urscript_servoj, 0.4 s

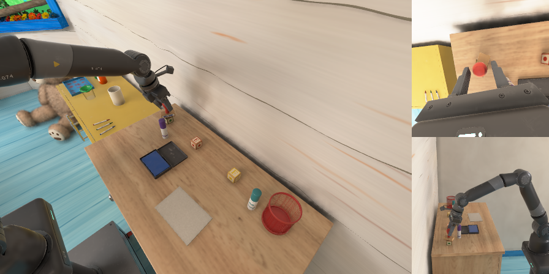R joints -3 24 8 89 -5 48 4, 707 99 92, 34 5 -94, 15 -99 0, 49. Camera 413 -493 569, 46 52 -73, 74 -67 -1
servoj([-0.0452, 0.4138, 0.1412, 1.5544, -0.0862, 0.8294, 0.0614])
rq_move(142)

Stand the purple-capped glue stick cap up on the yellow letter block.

servoj([-0.0167, 0.2467, 0.1319, 1.6753, -0.0626, 0.8721, 0.0724])
rq_move(131)
